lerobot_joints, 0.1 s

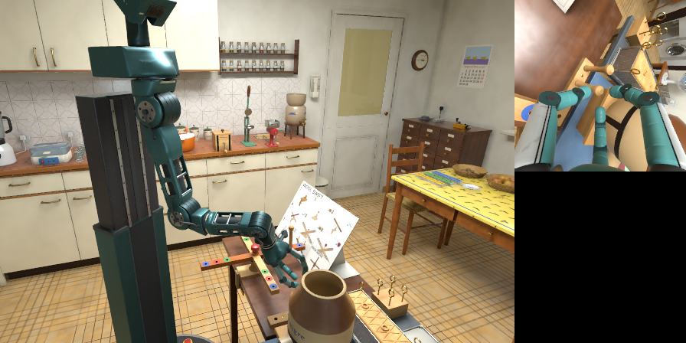R joints -8 5 95 27 -91 32, 508 119 929, 66 14 -74, 67 -57 48, 34, tips 0 -25 153, 22 13 152, -22 13 153. Torso joints 828. Base. Camera 785 -685 1599, -44 83 -34, 88 47 0
{"j1.pos": -8.0, "j2.pos": 4.8, "j3.pos": 94.9, "j4.pos": 27.3, "j5.pos": -90.6, "j6.pos": 32.1, "grip.pos": 23, "thumb_x.pos": 0.0, "thumb_y.pos": -25.3, "thumb_z.pos": 152.5, "index_x.pos": 21.8, "index_y.pos": 12.6, "index_z.pos": 152.1, "middle_x.pos": -22.3, "middle_y.pos": 12.9, "middle_z.pos": 152.7, "t1.pos": 827.8, "forward.pos": 0.0, "left.pos": 0.0, "turn_left.pos": 0.0}

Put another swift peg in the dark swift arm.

{"j1.pos": -7.6, "j2.pos": 7.9, "j3.pos": 85.7, "j4.pos": 27.3, "j5.pos": -85.0, "j6.pos": 29.8, "grip.pos": 23, "thumb_x.pos": 0.0, "thumb_y.pos": -25.3, "thumb_z.pos": 152.5, "index_x.pos": 21.9, "index_y.pos": 12.5, "index_z.pos": 152.0, "middle_x.pos": -22.3, "middle_y.pos": 13.0, "middle_z.pos": 152.5, "t1.pos": 827.8, "forward.pos": 0.0, "left.pos": 0.0, "turn_left.pos": 0.0}
